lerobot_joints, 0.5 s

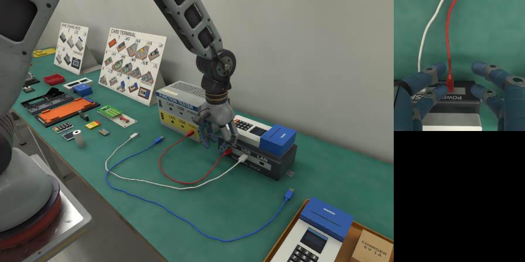R joints 17 35 113 0 31 -109, 761 -149 79, 1 0 -100, -4 100 0, 34, tips 18 -25 147, 18 25 147, -18 25 147, -18 -25 147. Torso joints 427. Base. Camera 300 -528 525, 59 59 -55, 68 -73 -6
{"j1.pos": 16.9, "j2.pos": 35.2, "j3.pos": 113.3, "j4.pos": -0.3, "j5.pos": 31.0, "j6.pos": -109.0, "grip.pos": 27, "thumb_x.pos": 18.4, "thumb_y.pos": -24.9, "thumb_z.pos": 146.8, "index_x.pos": 18.4, "index_y.pos": 24.7, "index_z.pos": 146.5, "middle_x.pos": -18.4, "middle_y.pos": 24.7, "middle_z.pos": 146.5, "ring_x.pos": -18.4, "ring_y.pos": -24.9, "ring_z.pos": 146.7, "t1.pos": 427.4, "forward.pos": 0.0, "left.pos": 0.0, "turn_left.pos": 0.0}

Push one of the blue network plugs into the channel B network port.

{"j1.pos": 6.3, "j2.pos": 30.4, "j3.pos": 122.3, "j4.pos": 0.2, "j5.pos": 27.0, "j6.pos": -100.5, "grip.pos": 27, "thumb_x.pos": 18.4, "thumb_y.pos": -24.5, "thumb_z.pos": 146.8, "index_x.pos": 18.4, "index_y.pos": 25.4, "index_z.pos": 146.4, "middle_x.pos": -18.4, "middle_y.pos": 25.4, "middle_z.pos": 146.4, "ring_x.pos": -18.4, "ring_y.pos": -25.3, "ring_z.pos": 146.7, "t1.pos": 427.4, "forward.pos": 0.0, "left.pos": 0.0, "turn_left.pos": 0.0}
